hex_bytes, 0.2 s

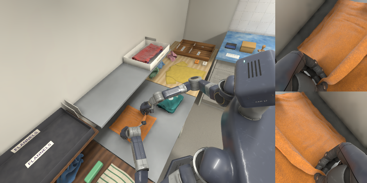R -8 938 660, 7 100 -2, -95 8 30, 1, tips 17 42 123, 21 59 125, 5 58 125, -13 53 122, -27 55 109. L -133 938 464, 5 100 -6, 67 -8 -74, 2, tips 16 -42 122, 21 -59 124, 4 -59 124, -13 -55 122, -28 -58 110. Base. Camera 978, -6 71 70, 100 8 0

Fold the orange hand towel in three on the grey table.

7F582783D81580A7FFFFF8008008008008008008008008008008008008008008007F27CD83C800800800FFF800800800800800800800800800800800800800800800800800800
